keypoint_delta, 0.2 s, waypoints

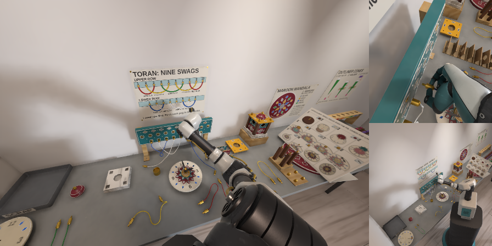R 26 555 600, -54 81 25, 84 50 19, 2, tips 18 34 106, 18 57 108, 7 45 63, -10 43 57, -22 42 51. Base. Head -45 35. Camera 717, 0 58 82, 100 0 0

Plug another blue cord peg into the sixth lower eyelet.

R496500514504502501496498499t500503499i501495498m500500500r500499500l501499501 B500500500
